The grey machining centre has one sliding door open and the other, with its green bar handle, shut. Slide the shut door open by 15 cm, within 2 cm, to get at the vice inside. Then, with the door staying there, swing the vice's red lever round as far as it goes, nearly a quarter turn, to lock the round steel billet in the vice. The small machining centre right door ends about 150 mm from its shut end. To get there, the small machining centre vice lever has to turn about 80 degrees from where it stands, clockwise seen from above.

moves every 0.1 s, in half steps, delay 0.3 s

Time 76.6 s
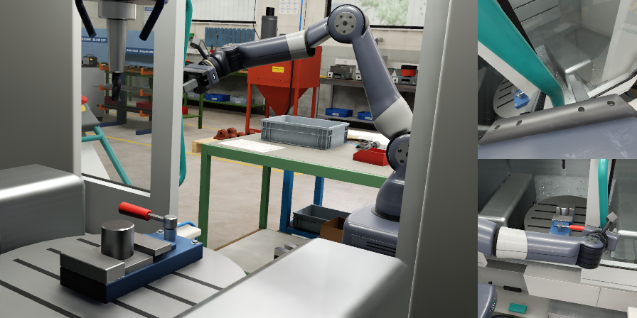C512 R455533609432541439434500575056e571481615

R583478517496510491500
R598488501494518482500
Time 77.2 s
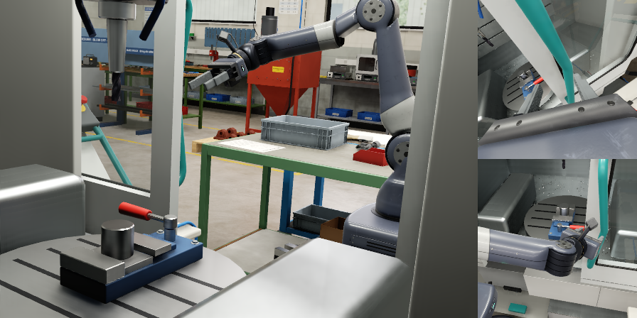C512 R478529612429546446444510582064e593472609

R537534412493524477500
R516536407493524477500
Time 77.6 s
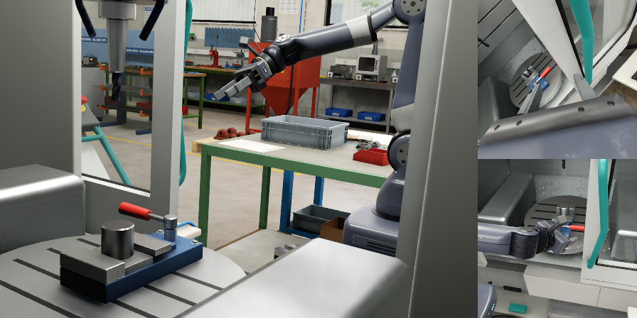C512 R491534595429556457463522590064e609468600

R467544415491526476500
R458544419490526478500
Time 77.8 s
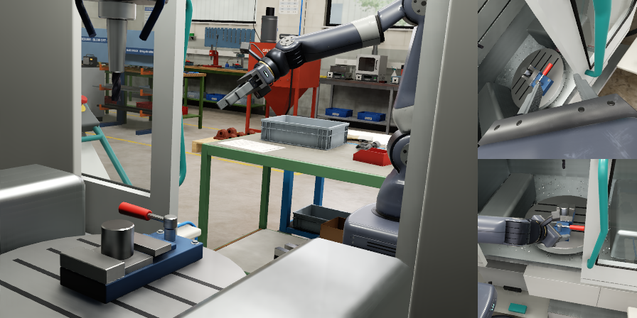C512 R491539584430561463474527593064e610468599

R452546424490524478500
R445550429491524476500
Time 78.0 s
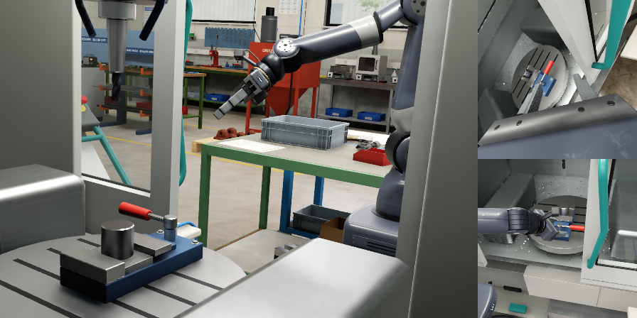C512 R488543577432565466483530594064e608469599

R440552433493526477500
R438554437493526477500
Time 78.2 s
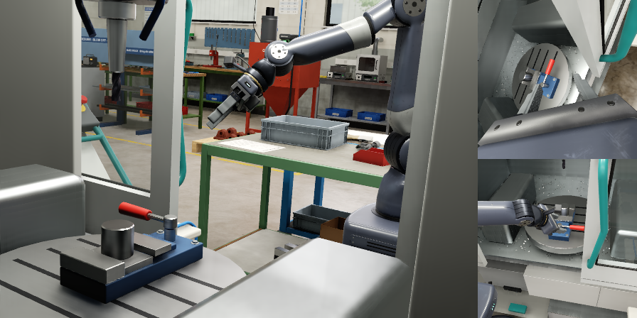C512 R482549566435571471497535594064e596470596

R439556442492526479500
R438558448490526478500
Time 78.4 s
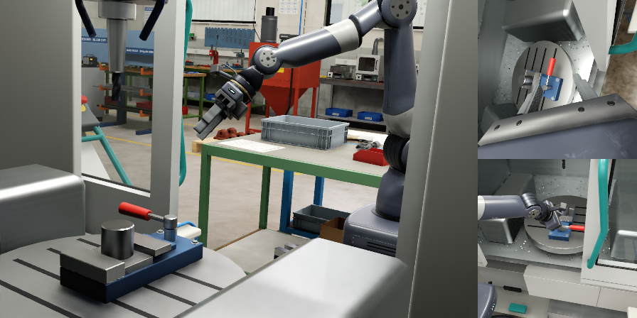C512 R475555559439576476509537593064e586473591

R437562450490526478500
R438568456492524479500
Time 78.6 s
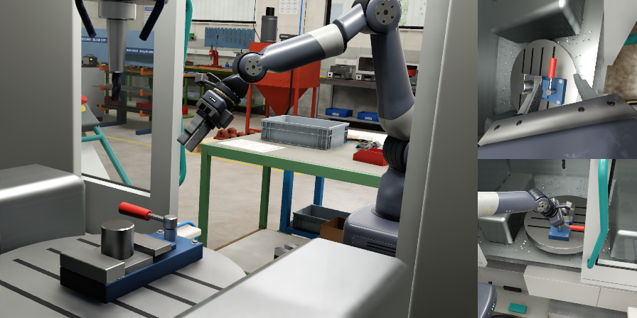C512 R468562552444580479521538590064e576478587

R446570462494522480500
R454566472494520482500
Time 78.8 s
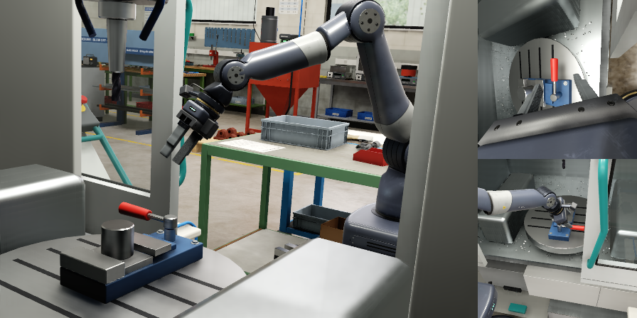C512 R461569546449584482533539586064e566485582

R465556481496516488500
R475546487497508493500
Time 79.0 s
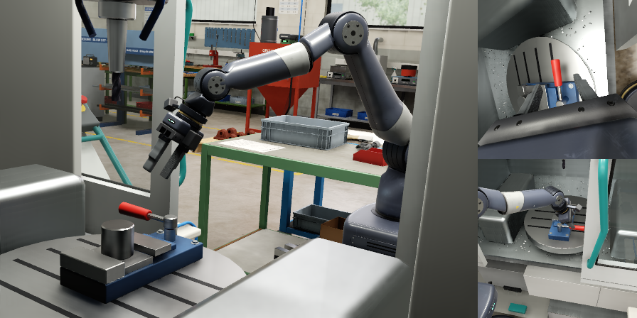C512 R455577542455588484543537582064e556493578

R485528493
R494512499
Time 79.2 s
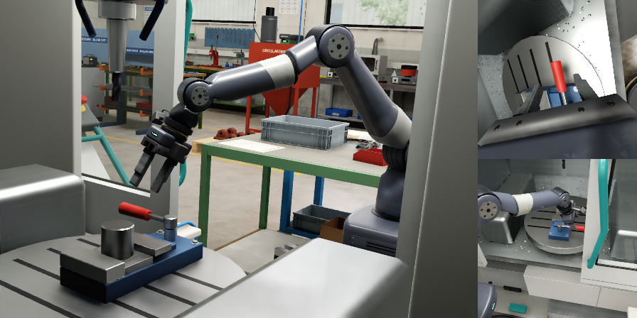C512 R450584540459590486551536578064e550499575

hold
hold
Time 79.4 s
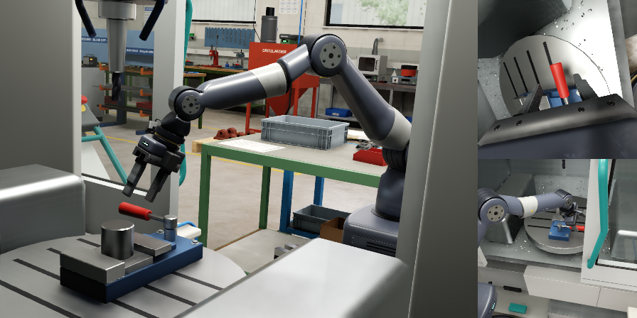C512 R449587539460590485552536578064e548503575

R499528495500500500490
R490556489500500500479
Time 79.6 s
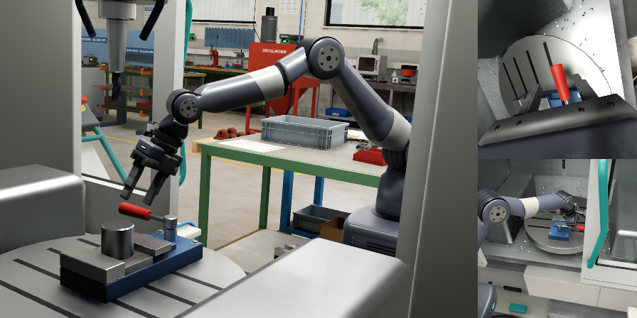C512 R448588539459590485552536578064e547503575

R487562487
R486542492
R493522496
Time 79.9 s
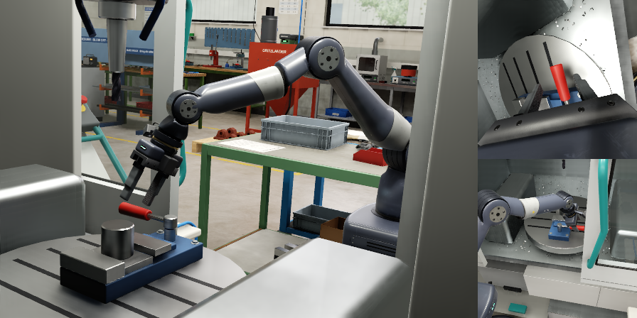C512 R448592538460590485552536578055e545507573

hold
hold
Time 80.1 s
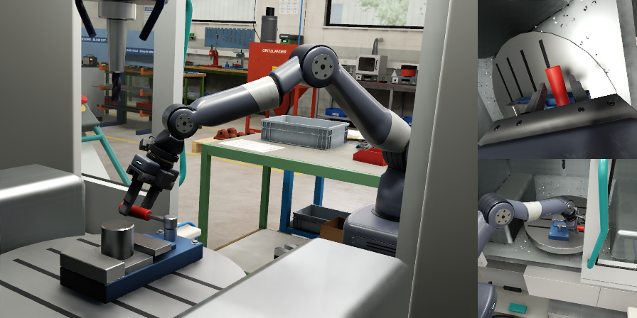C512 R446598537460590485552536578043e543511572

R503498502500498500460
R502498501500498500460
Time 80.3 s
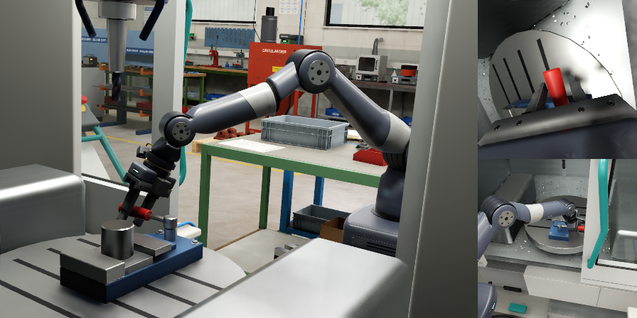C512 R445600536460590485552536578043e542511572

R502498501500500500461
hold
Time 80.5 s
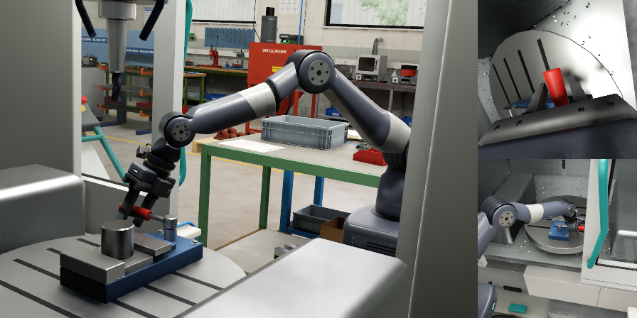C512 R445600536459590485552536578043e542511572

hold
hold
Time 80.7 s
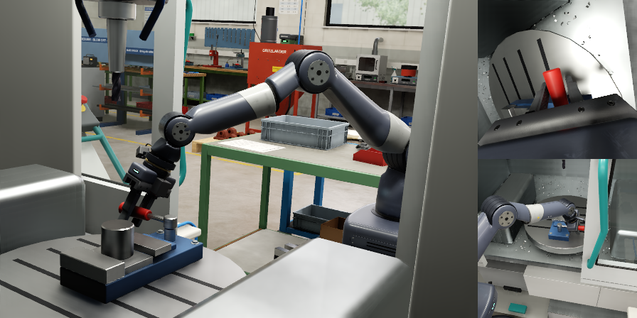C512 R445600536460590485551536578030e542511572

R502496501499502502500
R506496509499510502500
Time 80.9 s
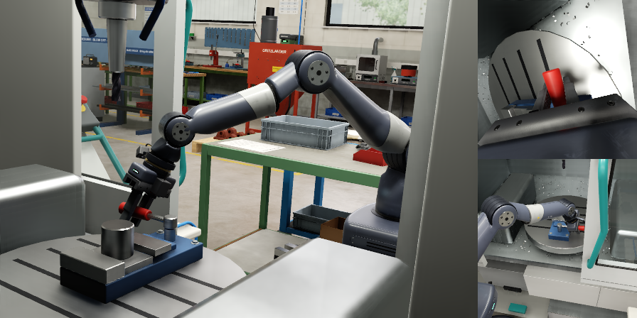C512 R445600536460590485551536578026e542511572

R513496517499522502500
R521496527498532499500
R526498530498538499500
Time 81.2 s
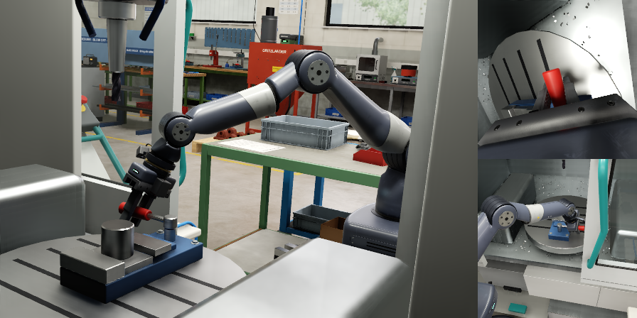C512 R445600536459590486552536578026e542511572

R531498530498542499500
R534498530498542499500
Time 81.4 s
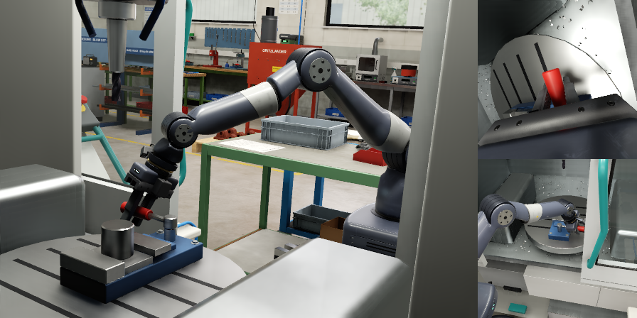C512 R446600539458590491560536571026e544509572

R536498526498540499500
R537498524497540501500
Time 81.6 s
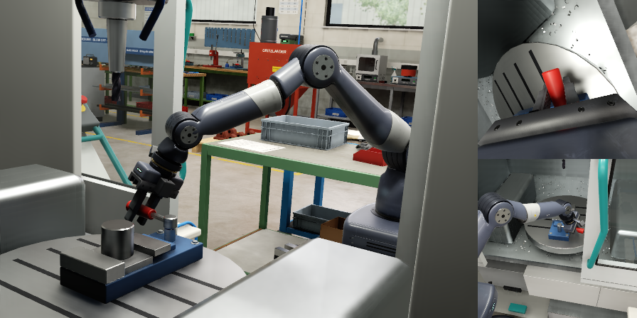C512 R449600542457590497570536562026e545507572

R539498521497540501500
R541498518498542499500
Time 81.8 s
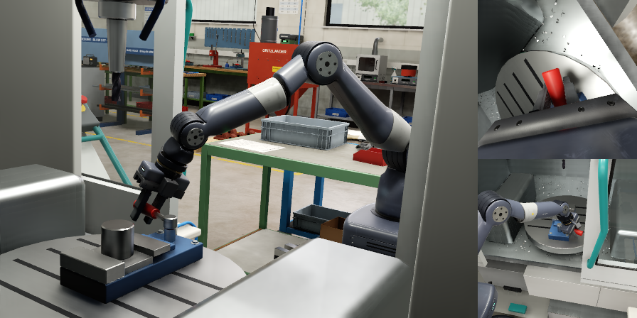C512 R452600545457590503578536551026e547505571

R542498516498542499500
R542498511498542499500
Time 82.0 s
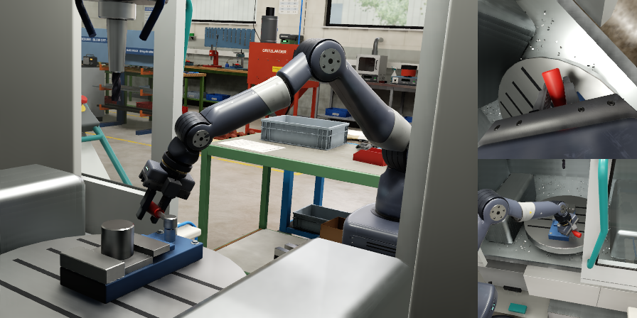C512 R455600547457590509585536539026e548504571

R543498510498540499500
R544500505497542501500
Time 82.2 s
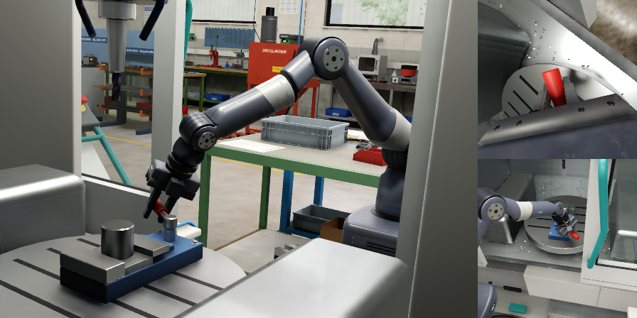C512 R458600549459590515589536527026e550503570

R546500502497542501500
R545500499498542499500
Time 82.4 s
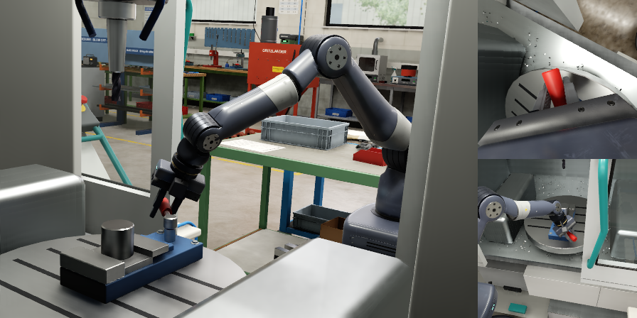C512 R462600550462590521592536514026e551502569

R545500495498542499500
R543500491498540499500
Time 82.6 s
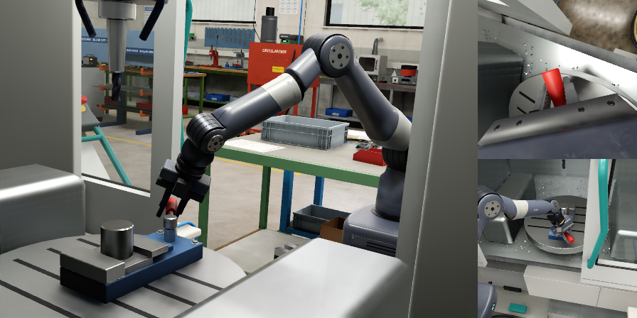C512 R466600551465590526593536500026e552501568

R542500488497542501500
R542500485497542501500
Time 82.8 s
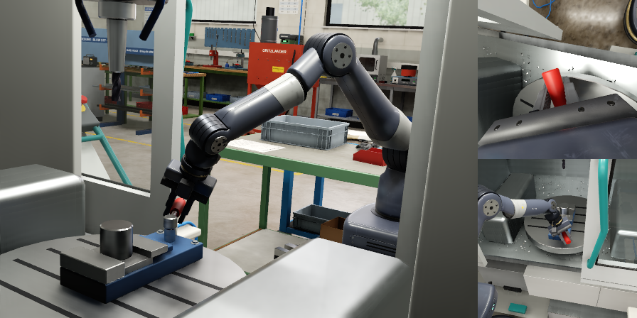C512 R470600551469590531592536487026e553501567

R538500483497538501500
R536500480497536501500
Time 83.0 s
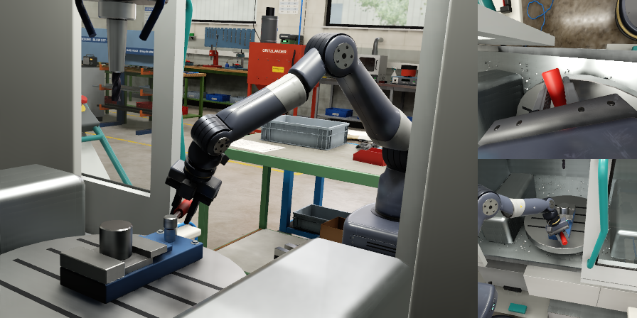C512 R474600551474590535590536474026e553501565

R533500476497528501500
R532500475499518502500
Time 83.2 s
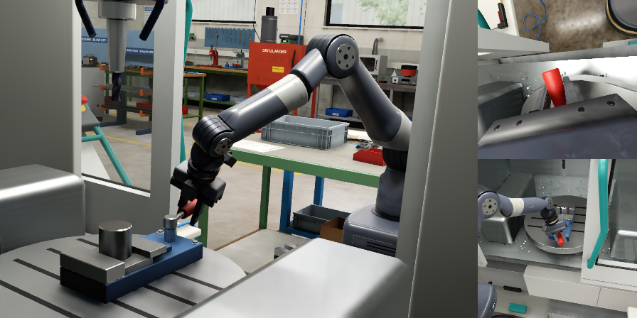C512 R477600550479590538585536462026e553502564

R521500477499508502500
R513500482
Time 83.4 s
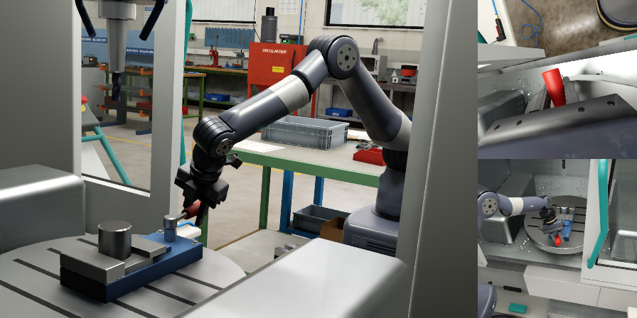C512 R481600549484590540581536453026e554502563

hold
hold
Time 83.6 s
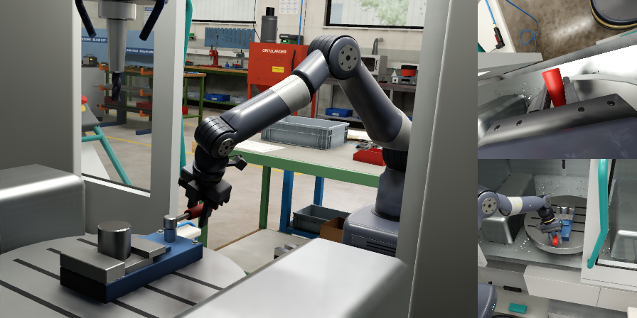C512 R482600548485590540579536450026e554502562

R509500485500498500522
hold
hold
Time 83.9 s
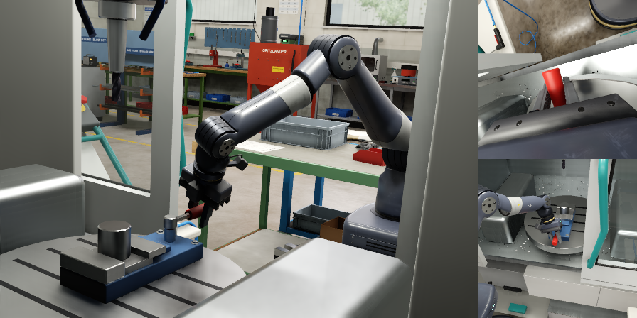C512 R482600548485590540579536450026e554502562

hold
R502498504
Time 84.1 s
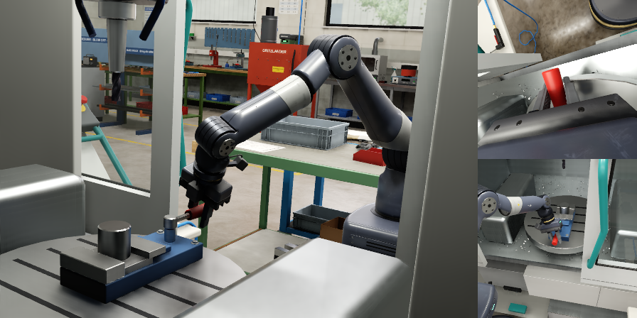C512 R483600546485590540579535450038e554502561

R500498507
R502490501500500500522
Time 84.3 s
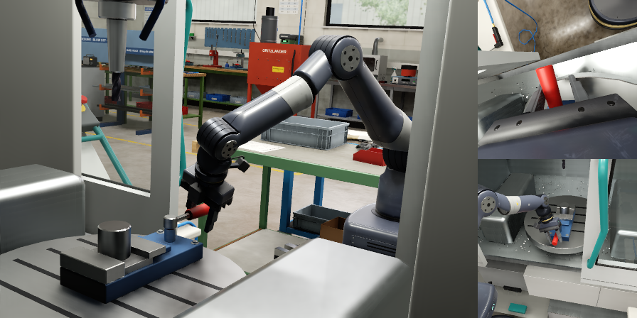C512 R483600545484590540579536451048e555502561

R507472492
R517452487
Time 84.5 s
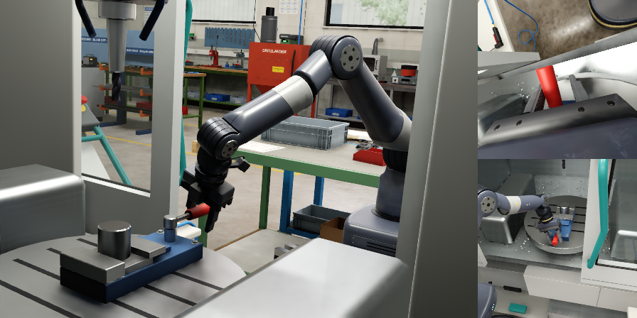C512 R483600546485590540579536450048e555502561

R525438489
R533428499500498500500
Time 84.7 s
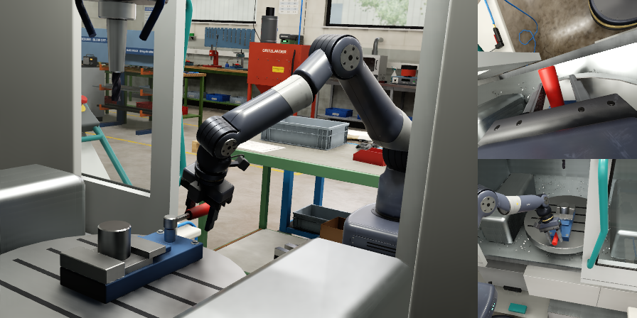C512 R483599546485590540579536450054e555502561

R543422514500494500500
R551422528500490500500
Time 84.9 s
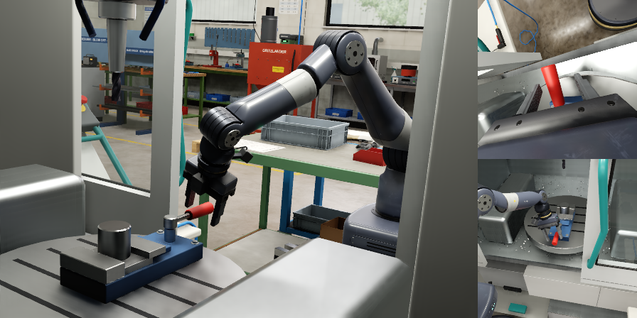C512 R485593544484590540579536450070e557500562

R555430540500486500500
R557438549500484500500
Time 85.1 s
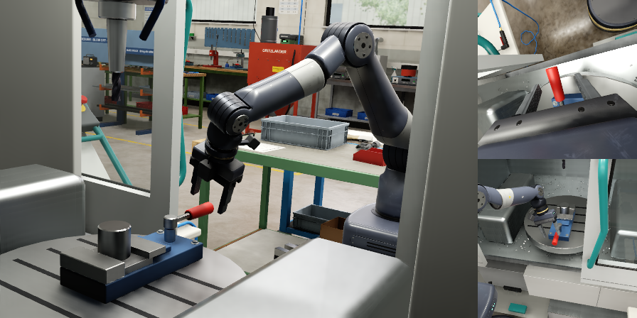C512 R489585544484590540580536451070e561495563

R557444556500484500500
R556450557500484500500
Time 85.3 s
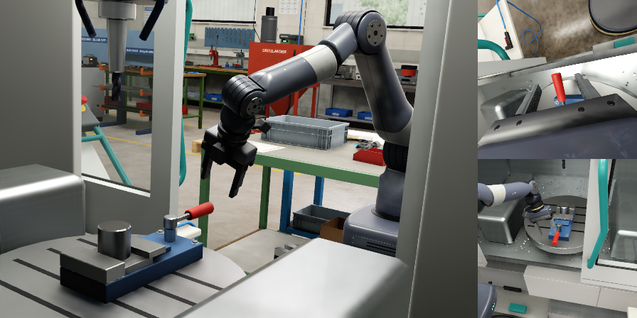C512 R496575549481590539583536456070e572485569

R550460556501486498500
R544466550501488498500
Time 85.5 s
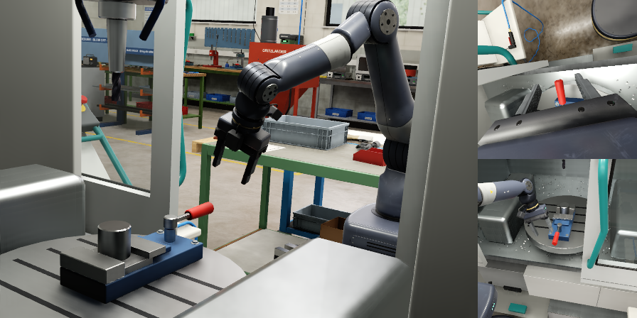C512 R502568555478590537585536462070e580479576

R535476540500490500500
R522484525500494500500
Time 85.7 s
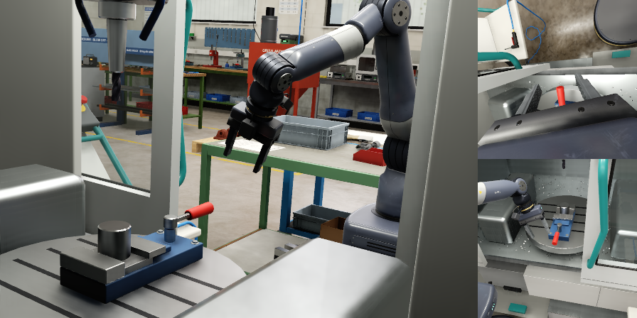C512 R508564560477590536587536467070e587474581

R512492512
hold
